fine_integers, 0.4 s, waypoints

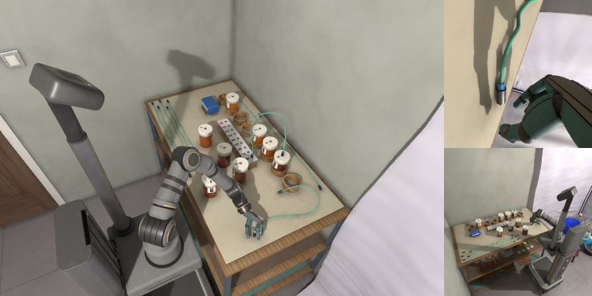R 426 -68 38, -44 -63 -64, 81 -58 2, 19, tips 13 17 104, 13 61 105, 5 36 62. Base. Camera 58 -501 1187, 30 61 -73, 90 -43 0
42597,-6829,3767,22542,11442,-10408,1921,1316,1683,10438,1272,6080,10529,533,3647,6217,0,0,0

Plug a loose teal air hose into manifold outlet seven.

44585,-4066,4905,22448,11158,-10153,900,1287,2746,10242,1358,4948,10335,534,3647,6117,-2,1,1
